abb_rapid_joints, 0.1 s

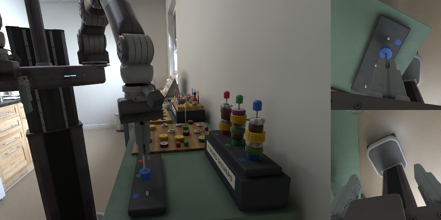R joints -17 11 28 126 0 14 32, 310 -114 230, 0 0 -100, -26 -97 0, 94. L joints -4 59 15 65 0 41 168, 560 152 134, -1 0 -100, -29 -96 0, 4. Torso joints 887. Base. Camera 921 -23 317, -81 55 -23, 57 82 -4
T_ROB_R: MoveAbsJ [-16.7,10.9,28.3,126.4,0.0,14.4,31.6], vmax, fine, tool0;
T_ROB_R: g_MoveTo 94.0;
T_ROB_L: MoveAbsJ [-4.3,59.4,15.1,64.7,-0.2,41.2,167.7], vmax, fine, tool0;
T_ROB_L: g_MoveTo 4.2;
Set_torso [887.3];
Set_base [0.0,0.0,0.0];

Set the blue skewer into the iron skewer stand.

T_ROB_L: MoveAbsJ [-4.8,63.6,12.9,59.9,-0.2,44.1,168.3], vmax, fine, tool0;
T_ROB_L: g_MoveTo 0.5;
Set_base [0.0,0.1,0.0];
